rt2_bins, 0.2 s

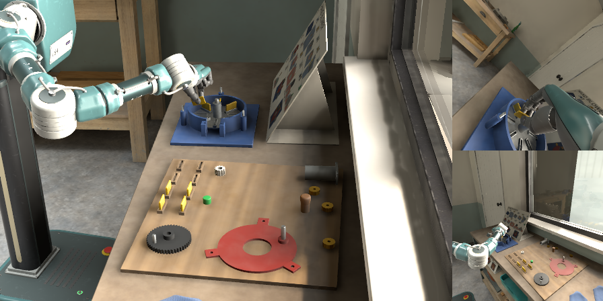R 501 21 90, 11 39 -91, -15 92 37, 0, tips 15 39 125, 24 53 126, 7 54 125, -10 42 56, -22 42 51. Base. Camera 1096 -1705 906, -25 84 -47, 96 27 -3

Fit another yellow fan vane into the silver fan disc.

0 127 135 119 129 124 137 255 128 128 128 128 128 128 128 128 128 128 128 128 128 128 128 128 128 128
